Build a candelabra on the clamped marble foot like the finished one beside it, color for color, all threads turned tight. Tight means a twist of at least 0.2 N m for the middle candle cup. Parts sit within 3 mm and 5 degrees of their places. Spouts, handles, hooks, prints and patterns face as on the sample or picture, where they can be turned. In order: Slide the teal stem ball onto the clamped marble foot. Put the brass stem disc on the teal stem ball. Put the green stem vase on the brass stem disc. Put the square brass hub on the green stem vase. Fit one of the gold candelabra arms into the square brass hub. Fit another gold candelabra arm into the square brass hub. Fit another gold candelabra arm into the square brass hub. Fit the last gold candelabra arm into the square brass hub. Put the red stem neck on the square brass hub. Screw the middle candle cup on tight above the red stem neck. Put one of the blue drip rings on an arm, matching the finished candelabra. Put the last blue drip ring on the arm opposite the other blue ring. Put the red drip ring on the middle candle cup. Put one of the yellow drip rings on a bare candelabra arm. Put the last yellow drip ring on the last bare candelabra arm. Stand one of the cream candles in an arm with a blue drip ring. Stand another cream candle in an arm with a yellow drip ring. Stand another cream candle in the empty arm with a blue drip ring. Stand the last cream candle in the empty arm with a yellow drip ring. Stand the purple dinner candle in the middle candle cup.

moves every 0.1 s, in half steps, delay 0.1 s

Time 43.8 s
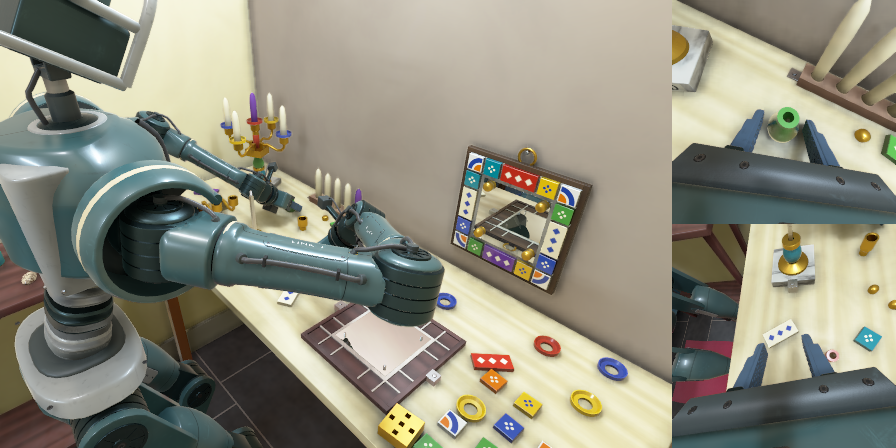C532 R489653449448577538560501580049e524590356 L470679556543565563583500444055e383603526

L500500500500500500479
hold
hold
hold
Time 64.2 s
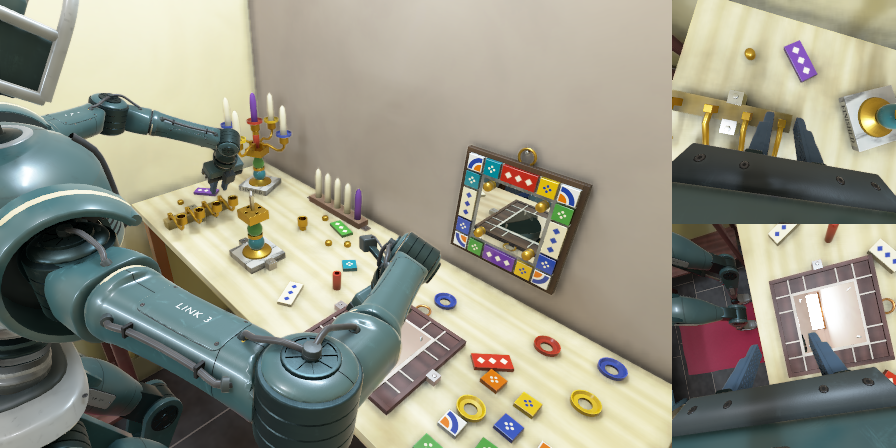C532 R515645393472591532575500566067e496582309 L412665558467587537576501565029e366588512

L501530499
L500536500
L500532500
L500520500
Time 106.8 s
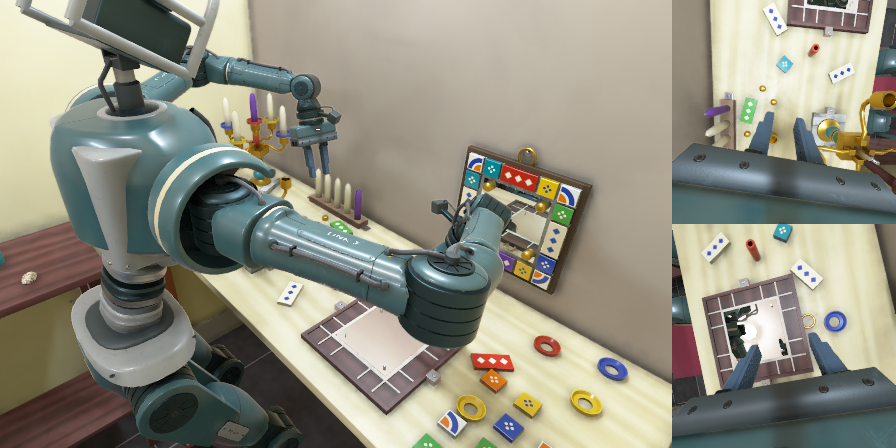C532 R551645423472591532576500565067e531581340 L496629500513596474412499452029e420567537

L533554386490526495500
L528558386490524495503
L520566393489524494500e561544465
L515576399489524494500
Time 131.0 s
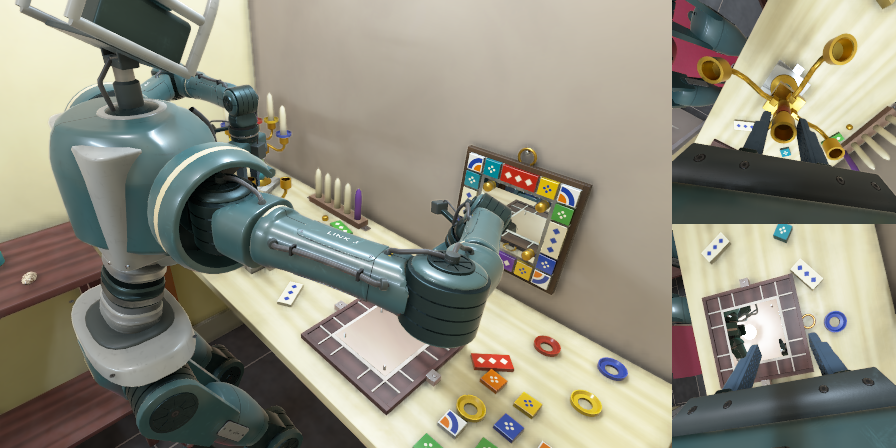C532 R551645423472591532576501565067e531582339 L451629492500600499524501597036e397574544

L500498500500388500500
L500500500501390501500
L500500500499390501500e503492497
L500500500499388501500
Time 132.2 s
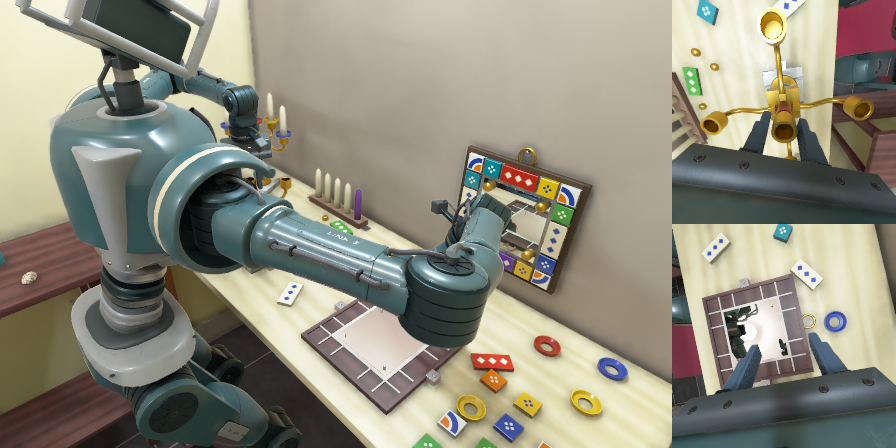C532 R551645423472591532576500565067e531581340 L451629492500600499410499457036e396571544

hold
L500500500501524499480
L500500500501550499500
L500500500500578500500e500498500
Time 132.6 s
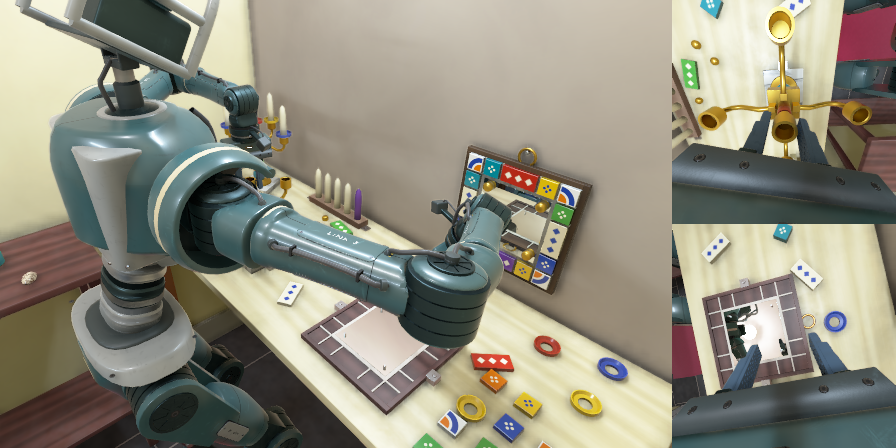C532 R551645423472591532576500565067e531581340 L451629492500600499406500467031e397572544

L500500500500600500500
L500500500500608500500
L500500500500612500500
L500500500500612500500
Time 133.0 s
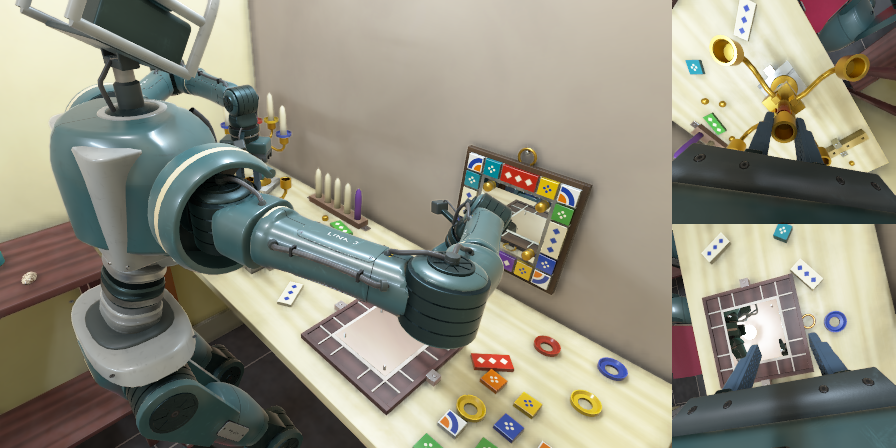C532 R551645423472591532576500565067e531581340 L451629492500600499408500538028e397573544

L500500500500610500500e499500501
L500500500500610497500
L500500500499612499500
L500500500499612499500
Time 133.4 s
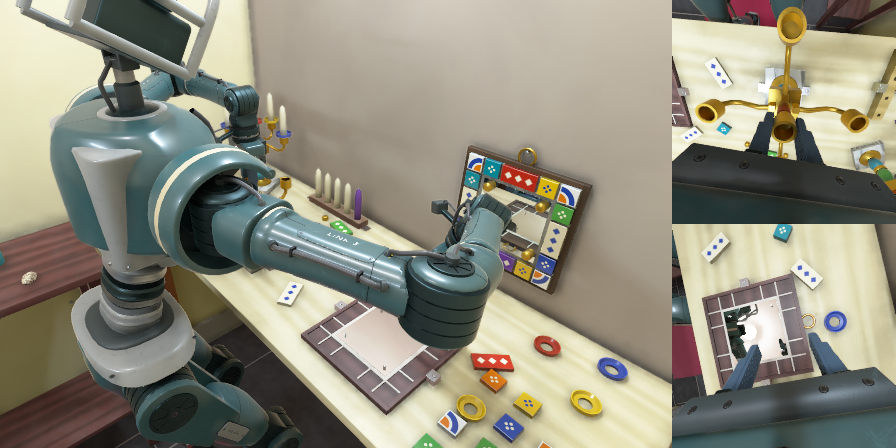C532 R551645423472591532576500565067e531581339 L451629492499600499466501594028e397574544

L500500500500610497500
L500500500499612499500e494502503
L500500500499610499500
L499500501499612499500
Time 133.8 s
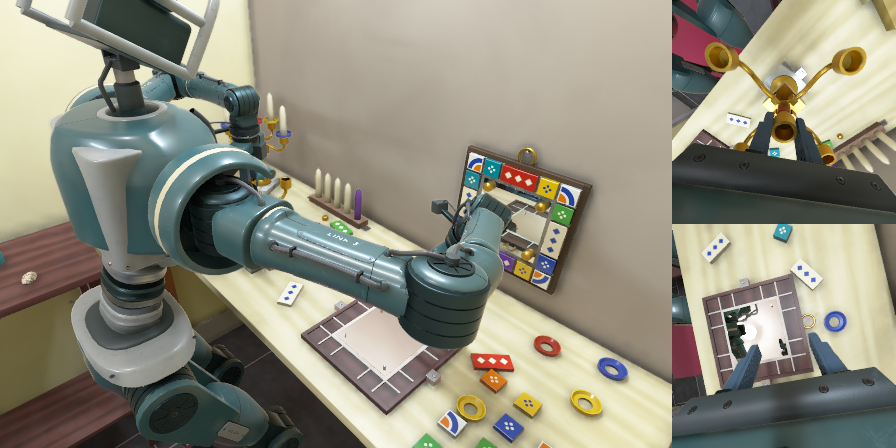C532 R551645423472591532576500565067e531581340 L451629492499600499547501588028e398575544

L499500501499612499500
L499500501499612499500e493500501
L500500503499612499500
L501500501499610499500
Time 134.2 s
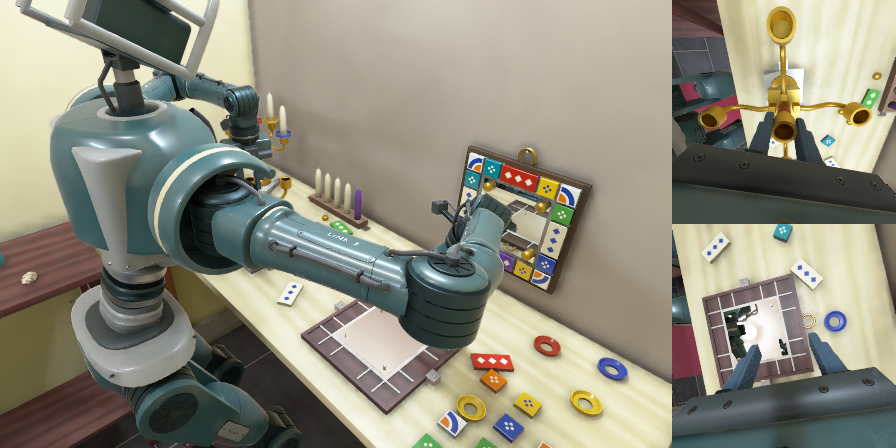C532 R551645422472591532576500565067e531581340 L451629492499600500597501524028e398576544

L501500501499610499500
L501500501499612499500
L501500501499610499500e493500501
Re500498500 L501500501497610500500
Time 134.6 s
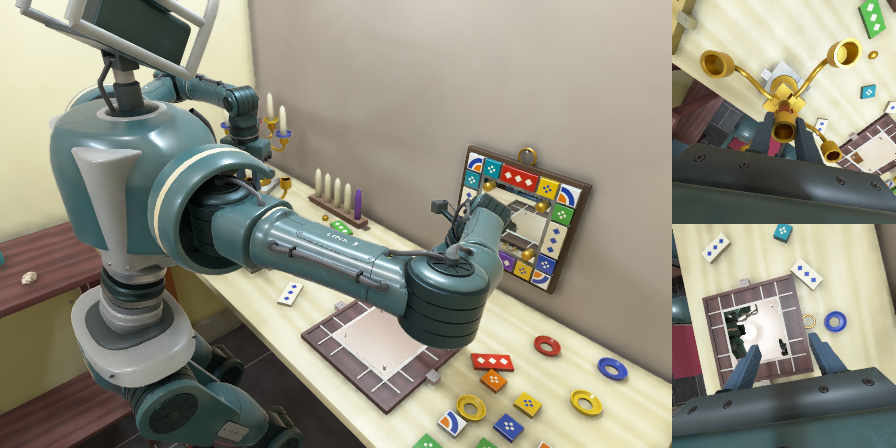C532 R551645423472591532576500565067e531582339 L451629492499600500583500444028e398577544

L501498501497610500500
L501498501497610500500
L501498501497610500500
L501498501497612500500
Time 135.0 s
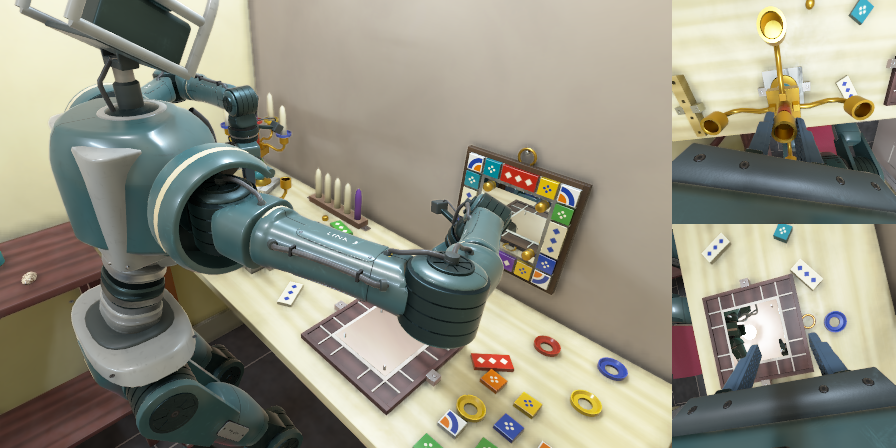C532 R551645423472591532576500565067e531581340 L451629492500600500515500401028e397578544

L501498501497606500500
L501498501499588501500
L501498501499562501500e500498500
L500498500499534501500
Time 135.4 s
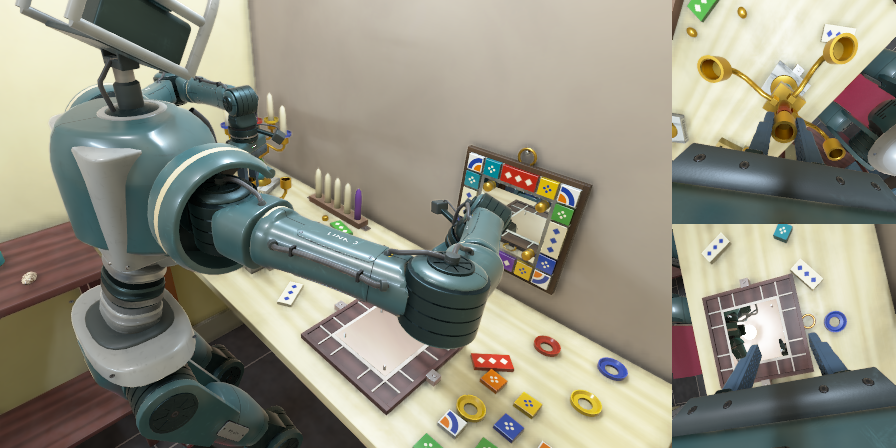C532 R551645423472591532576500565067e531581340 L451629492500600499447500415028e397579544

hold
hold
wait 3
L501498501
hold
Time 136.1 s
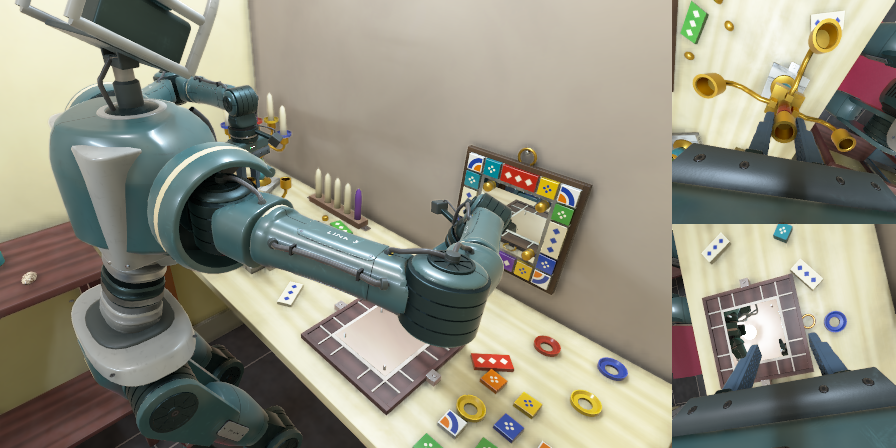C532 R551645423472591532576500565067e531581340 L451629492500600499439500421028e397579544

hold
L500500500500500500500
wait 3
L500498500499478501510
L501498501499450501508
L501498501499422501500
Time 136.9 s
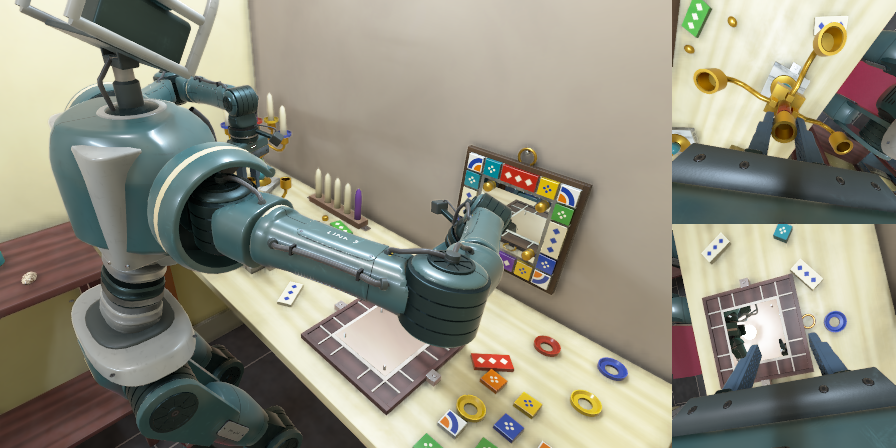C532 R551645423472591532576500565067e531581340 L451629492500600499454499411036e397579544

L500498500500400500500
L500500500500390500500e501494499
L500500500500390500500
L500500500499388501500
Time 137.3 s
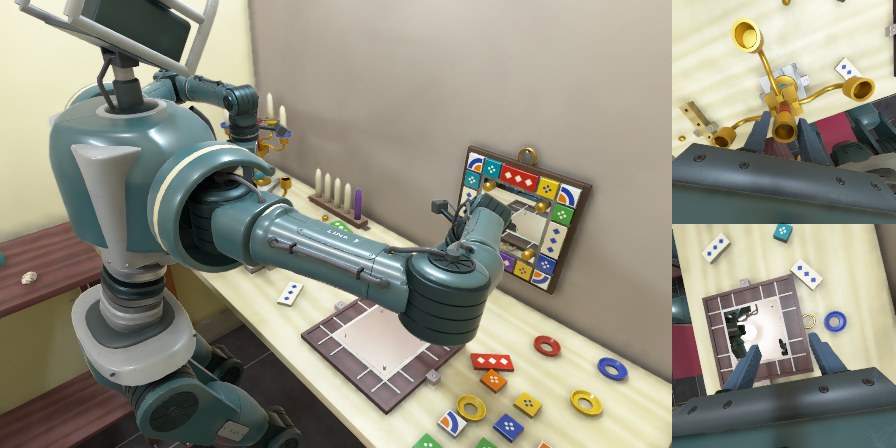C532 R551644423472591532576500565067e531580340 L451629492500600499530499404036e397578544

L499502499499388501500e501496499
L500500500500390500500
L500500500500390500500
L500500500499390501500e497492500
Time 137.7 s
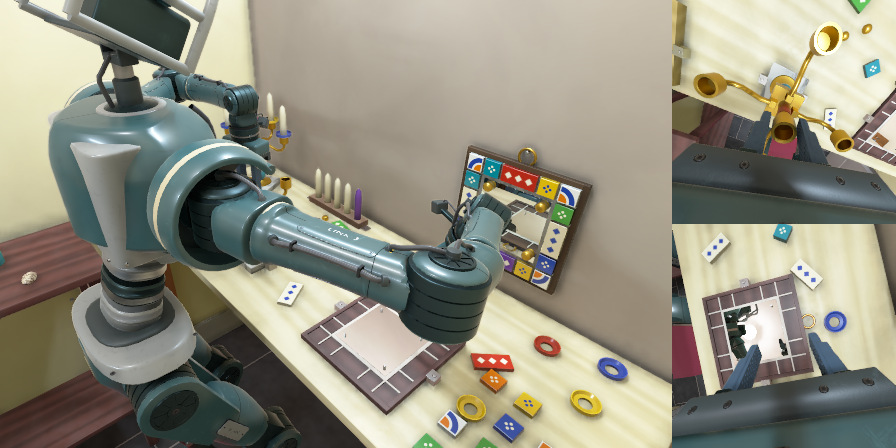C532 R551645423472591532576500565067e531580340 L451629492500600499591499458036e397578544

L500500500499390501500
L500498500501390501500
L500498500501388501500
L500500500500388500500
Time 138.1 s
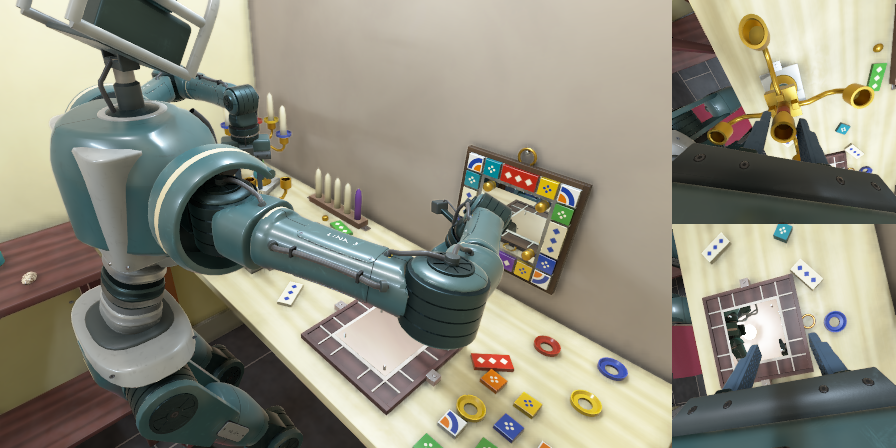C532 R551644423472591532576500565067e531581339 L451629492500600499592501539036e397576544

L500500500500390500500e496490501
L500500500499388501500
L500500500499388501500
L500500500500388500500
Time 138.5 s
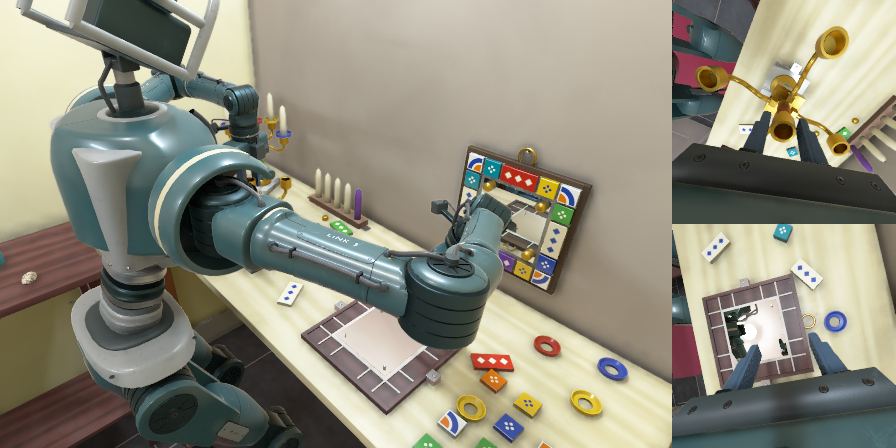C532 R551645423472591532576500565067e531582339 L451629492500600499534501594036e397575544

L500500500500388500500
L500500500500388500500e500494500
L500500500499388501500
L500500500499390501500
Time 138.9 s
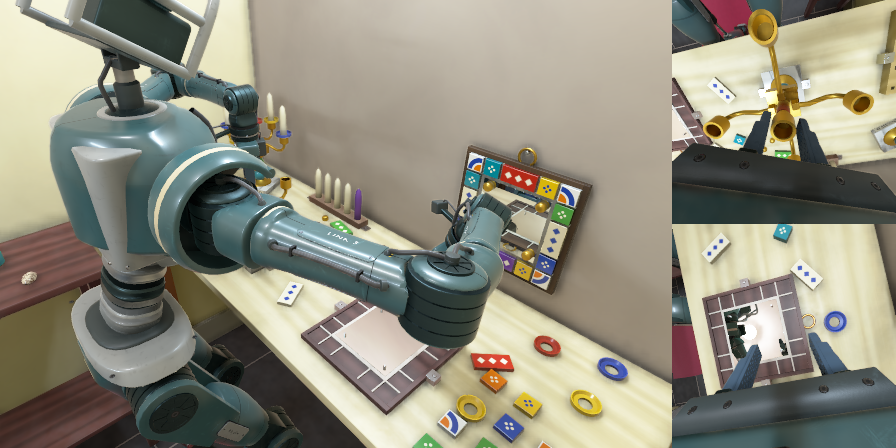C532 R551644423472591532576500565067e531581340 L451629492500600499453501588036e397574544

L500502500500388500500e497490500
L500500500500388500500
L500498500499390501500
L500500500499390501500
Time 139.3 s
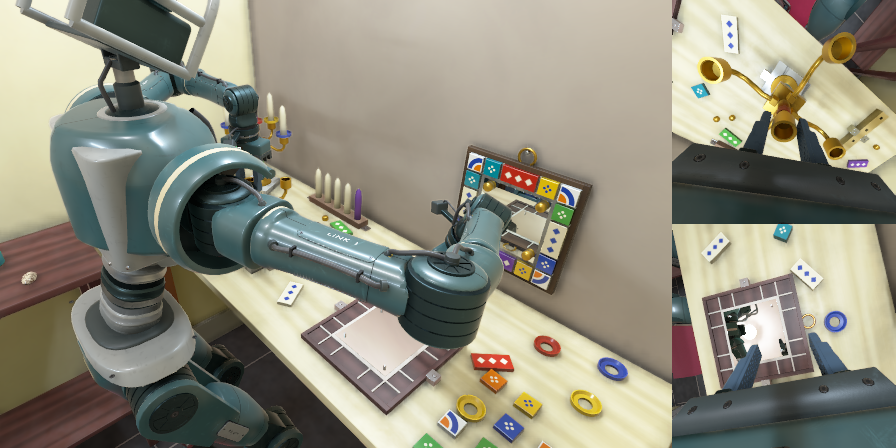C532 R551645423472591532576500565067e531581340 L451629492500600499403500525036e396573544

L500500500500392500500
L500500500500412500500
L500500500500436500500e503492497
L500500500500466500500
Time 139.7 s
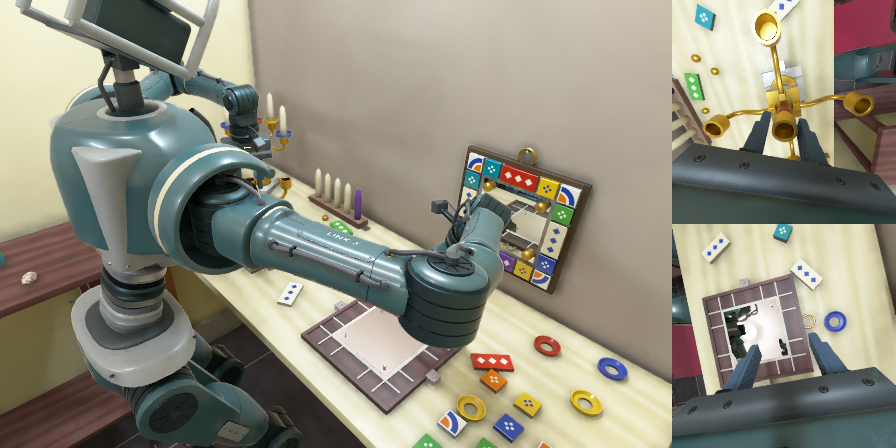C532 R551645423472591532576500565067e531581340 L451629492500600499408499460036e396572544

L501500499500490500500
hold
L500500500
L500500500500500500500
hold
L500500500500512500480
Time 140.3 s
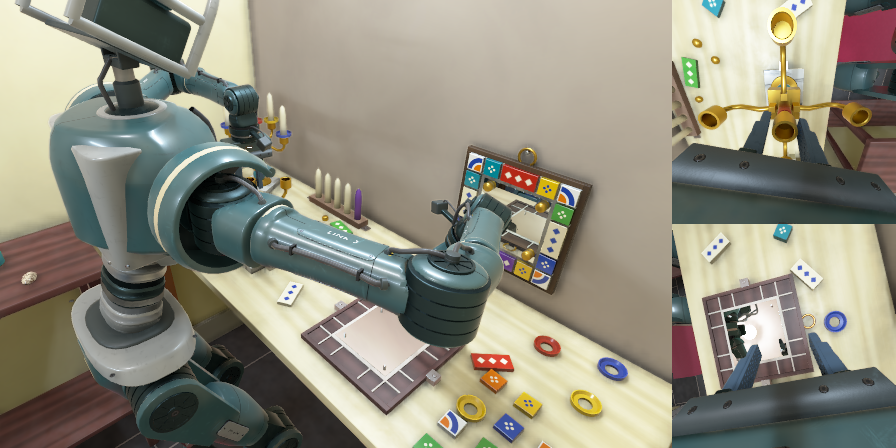C532 R551645423472591532576500565067e531581340 L451629492500600499410499456036e397572544

L500500500500534500500
L500500500500564500500
L501500501501590499500
L501500501501604499500e499502501
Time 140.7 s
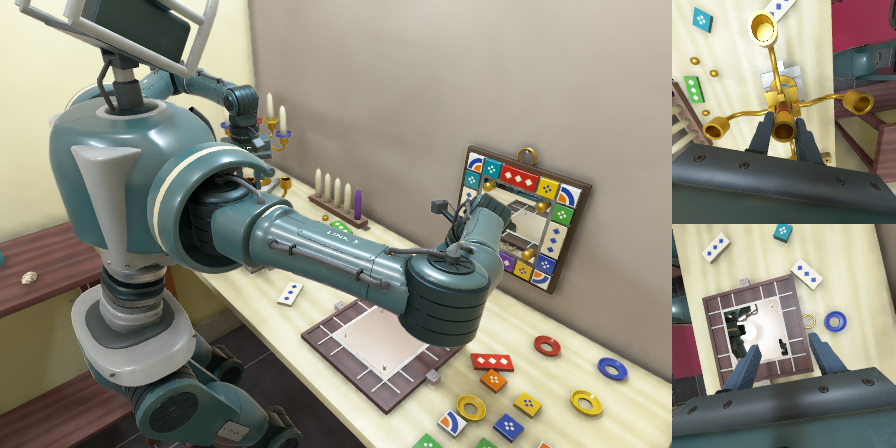C532 R551645423472591532576500565067e531581340 L451629492499600499401499488029e397573544

L501500501500612497500
L501500501500610497500
L501500501500612497500
L501500501500610497500e497500500
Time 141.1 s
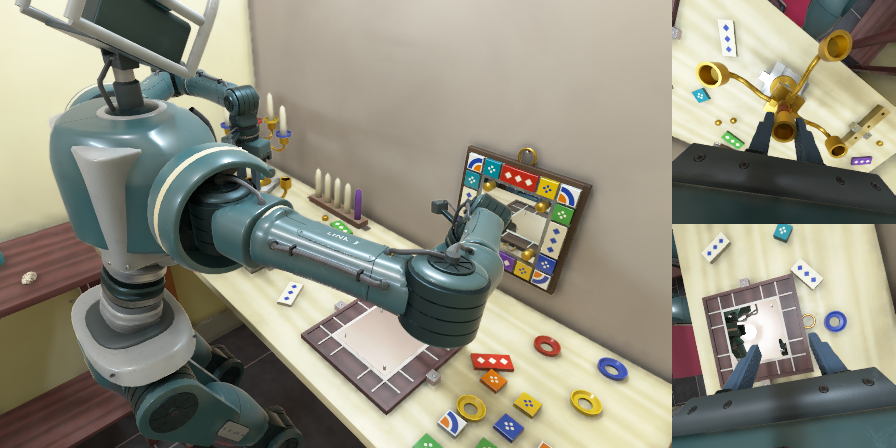C532 R551645423472591532576500565067e531581340 L451629492499600499424500565028e397574544

L501500501499610499500
L501498501499610499500
L501498501499610499500
L501498501499610499500
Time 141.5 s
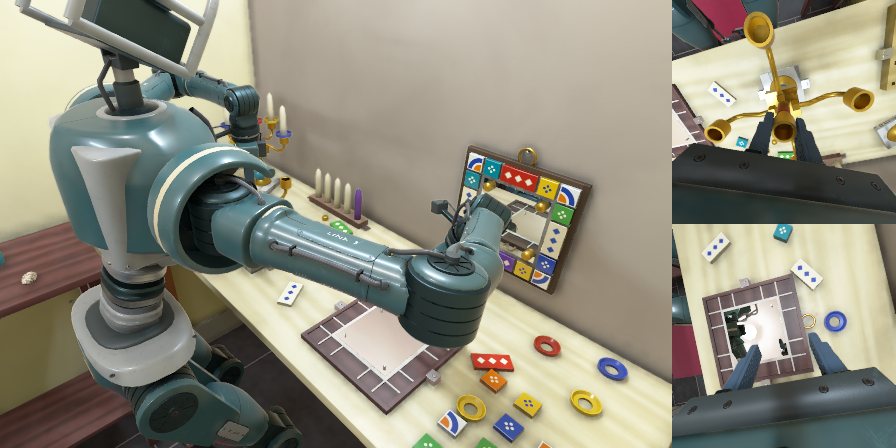C532 R551645423472591532576500565067e531581340 L451629492499600500497500600028e398575544

L501498501497612497500e494504500
L501498501497612497500
L501498501499612499500
L501498501499612499500e493500501
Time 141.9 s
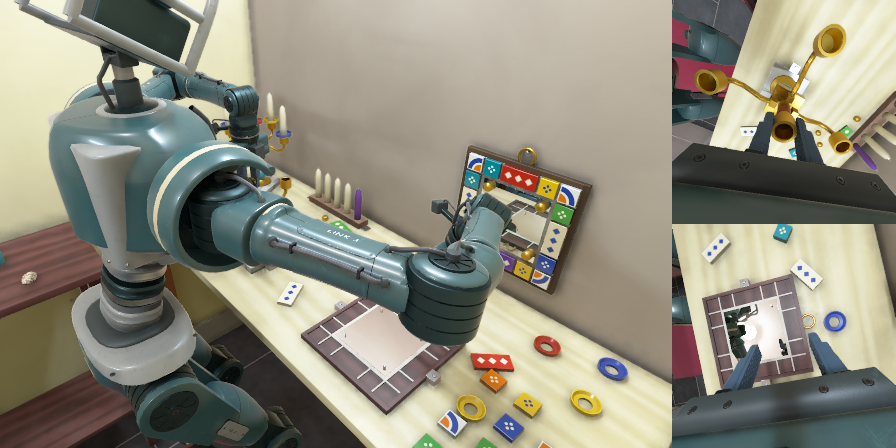C532 R551645423472591532576500565067e531580340 L451629492499600500572501569028e398576544

L501498501497610500500
L501498501497610500500
L501498501497610500500
L501498501497612500500e496504501
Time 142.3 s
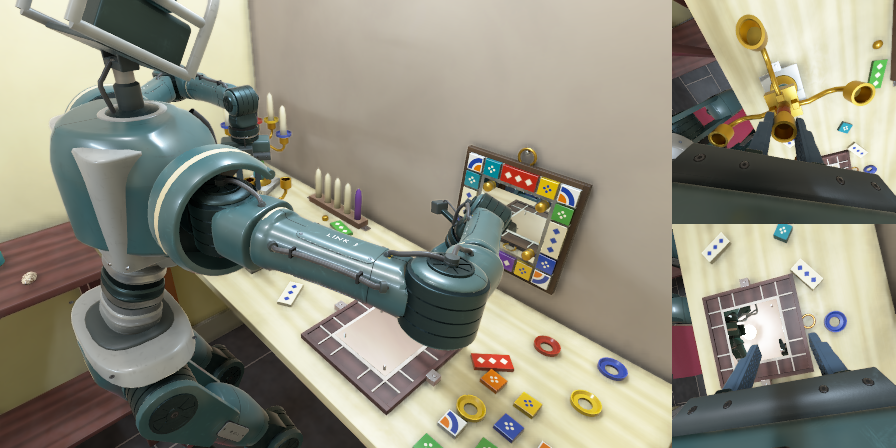C532 R551644423472591532576500565067e531581339 L451629492500600500600500494028e398577544

L501498501497612500500
L501498501497612500500
L501498501497610500500e499500499
L501498501500612500500
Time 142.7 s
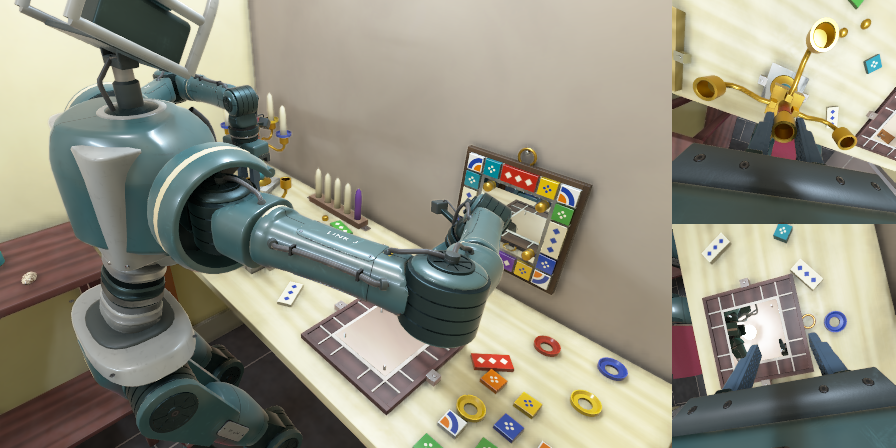C532 R551645423472591532576500565067e531581340 L451629492500600500562500422028e397578544

L501498501500610500500
L501498501500610500500
L501498501500610500500
L501498501500598500500
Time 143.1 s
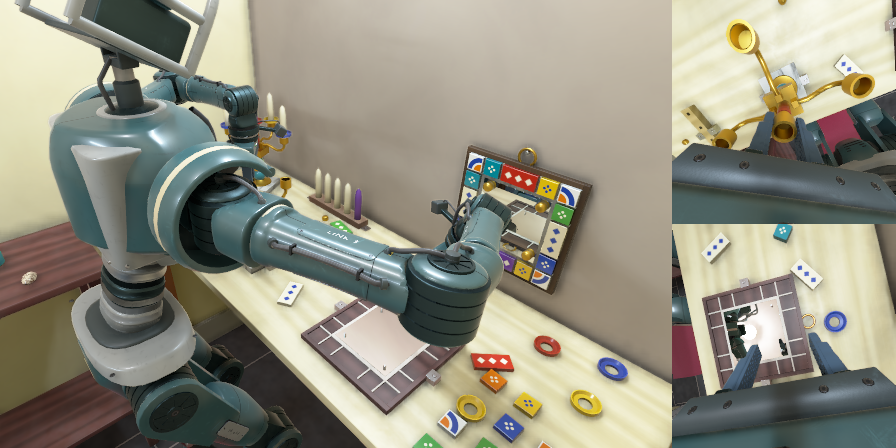C532 R551645423472591532576500565067e531581340 L451629492500600499484499401028e397579544

L501498501500576500500e500498500
L501498501500548500500
L501498501500522500500
hold
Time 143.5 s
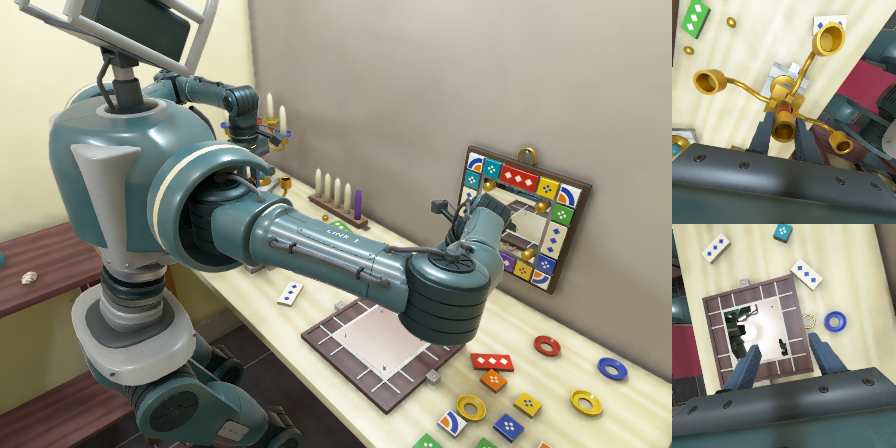C532 R551645423472591532576500565067e531580340 L451629492500600499439499421028e397579544

hold
L501498501500476500510
L501498501500448500508
L500498500499420501500
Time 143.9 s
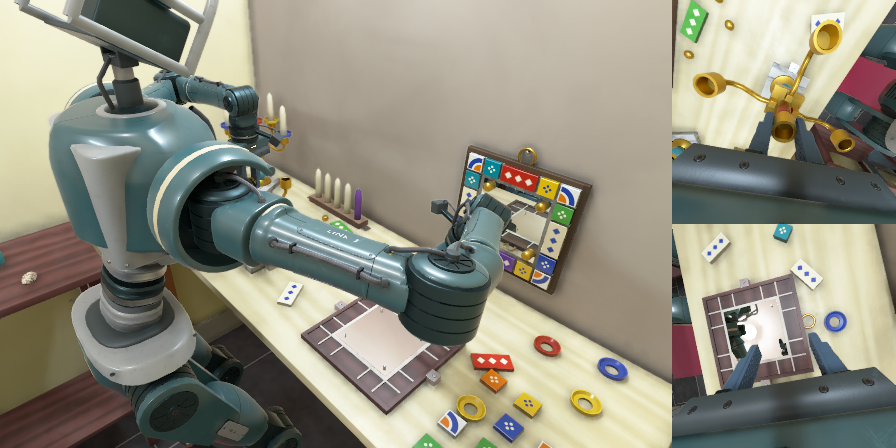C532 R551645423472591532576500565067e531580340 L451629492500600499448499414036e397579544

L499500499499400501500e497490500
L500500500500392500500
L500500500500390500500
L500500500499390501500
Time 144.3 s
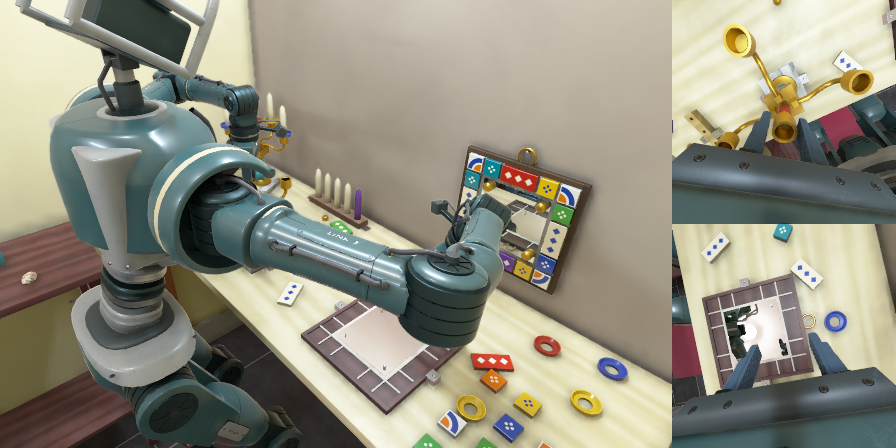C532 R551645423472591532576500565067e531581340 L452629492500600499520499402036e397578544

L500500500499390501500
L500500500501390501500
L500500500501390501500e499488501
L500500500500390500500
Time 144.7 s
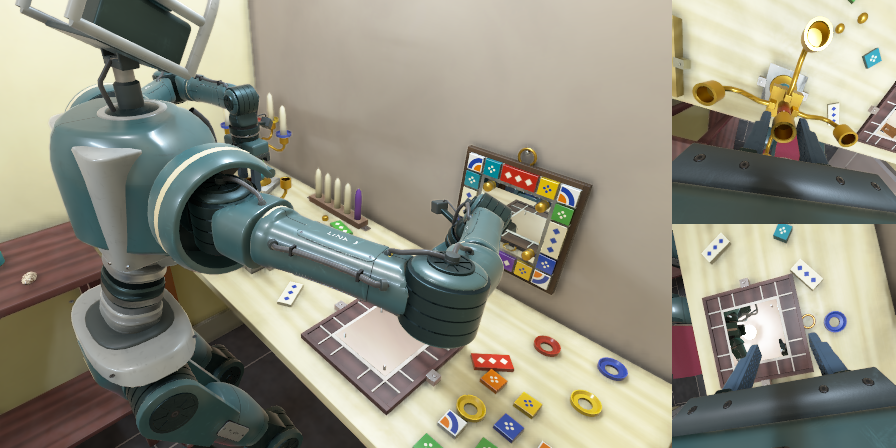C532 R551645423472591532576500565067e531582340 L451629492500600499586500449036e397577544

L500500500500390500500
L499500499499390501500
L500500500499390501500
L500500500500388500500
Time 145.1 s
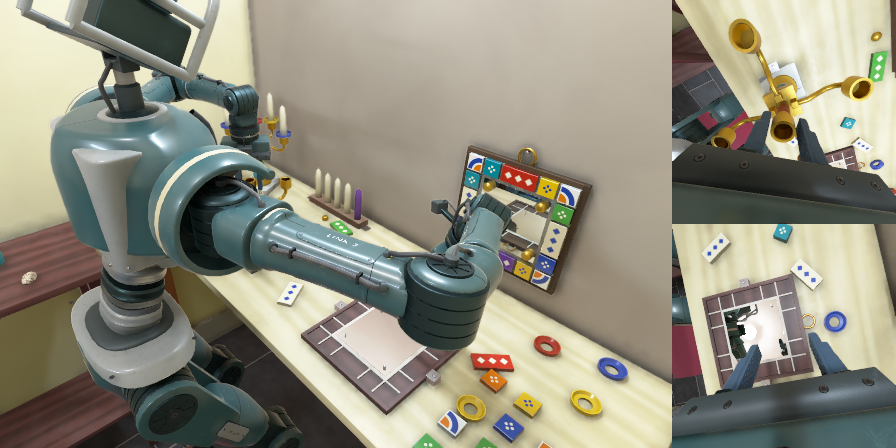C532 R551645423472591532576500565067e531582339 L451629492500600499596501528036e397577544

L500500500500388500500e501492499
L500500500499388501500
L500500500499388501500
L500502500500390500500
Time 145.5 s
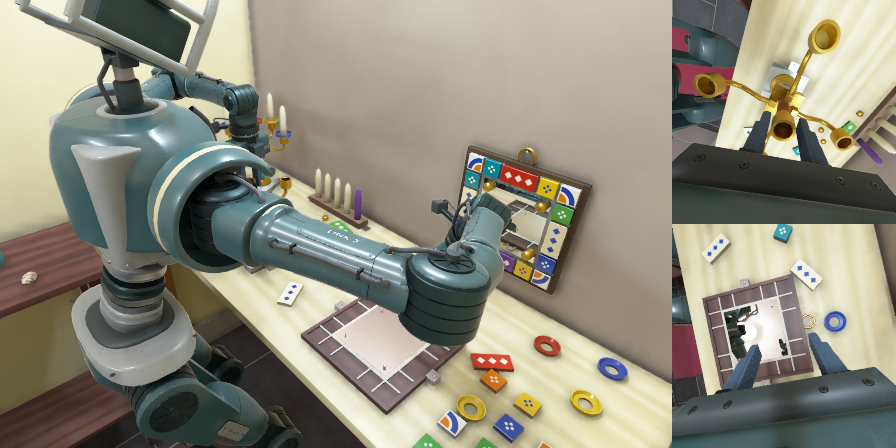C532 R551645423472591532576500565067e531581340 L451629492500600499543501590036e397576544

L500500500501390501500e499488501
L500500500499390501500
L500498500499388501500
L500498500500390500500
